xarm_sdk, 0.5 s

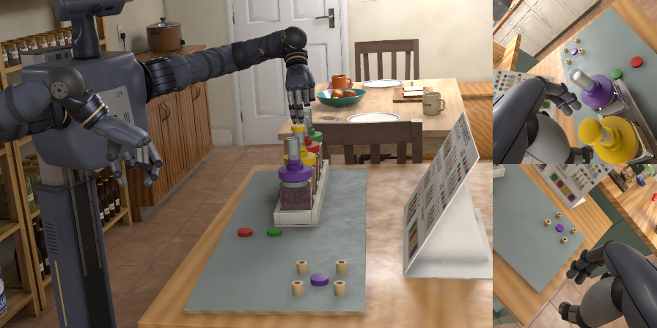R 500 -320 285, 0 0 -100, 77 64 0, 32, tips 15 23 125, 24 71 126, 7 71 126, -10 40 66, -21 40 59. L 467 333 262, 7 0 -100, -53 85 -3, 51, tips 14 -13 124, 23 -79 126, 6 -79 125, -10 -42 59, -22 -40 54. Base. Camera 1445 -1230 669, -57 77 -28, 81 58 -8
right.set_servo_cartesian([499.9, -320.5, 284.9, 180.0, 0.0, 129.8])
right.set_gripper_position(286)
right.move_thumb(14.8, 23.3, 124.6)
right.move_index(23.7, 70.7, 125.7)
right.move_middle(6.5, 70.5, 125.9)
right.move_ring(-9.9, 39.9, 66.2)
right.move_little(-21.0, 39.6, 59.1)
left.set_servo_cartesian([466.9, 332.7, 262.4, -178.0, 3.6, -147.8])
left.set_gripper_position(448)
left.move_thumb(14.3, -13.4, 124.3)
left.move_index(23.4, -79.1, 125.5)
left.move_middle(5.6, -79.0, 125.2)
left.move_ring(-10.2, -41.8, 59.0)
left.move_little(-22.2, -40.4, 53.6)
base.move(0.0, 0.0, 0.0)

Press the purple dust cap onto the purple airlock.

right.set_servo_cartesian([499.7, -320.7, 285.1, 180.0, 0.0, 129.8])
right.set_gripper_position(287)
right.move_thumb(15.0, 23.3, 124.6)
right.move_index(23.7, 71.0, 125.7)
right.move_ring(-10.0, 39.9, 66.0)
right.move_little(-20.8, 39.6, 59.2)
left.set_servo_cartesian([465.9, 332.6, 284.5, -178.1, 3.5, -147.8])
left.set_gripper_position(443)
left.move_thumb(15.3, -13.5, 124.3)
left.move_index(23.3, -79.2, 125.5)
left.move_middle(6.6, -79.4, 125.2)
left.move_ring(-10.1, -40.2, 65.3)
left.move_little(-20.8, -39.6, 59.0)
